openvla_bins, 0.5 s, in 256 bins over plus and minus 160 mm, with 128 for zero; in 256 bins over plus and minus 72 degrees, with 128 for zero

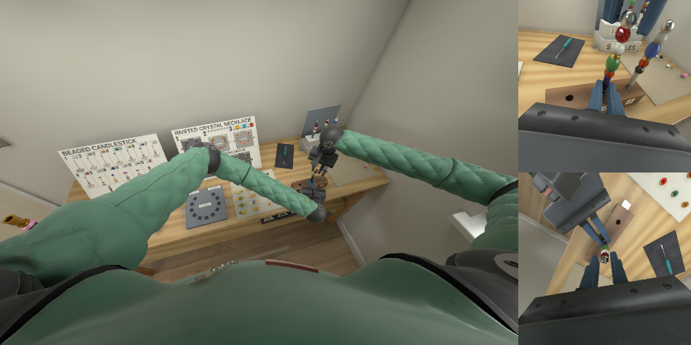R 274 -13 823, 0 56 83, -88 -40 28, 21. L 273 49 902, 17 -58 80, 98 14 -10, 10. Base. Camera 847, 0 -56 -83

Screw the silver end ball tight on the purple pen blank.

128 129 128 129 150 160 0 128 128 128 128 128 128 1 128 128 128
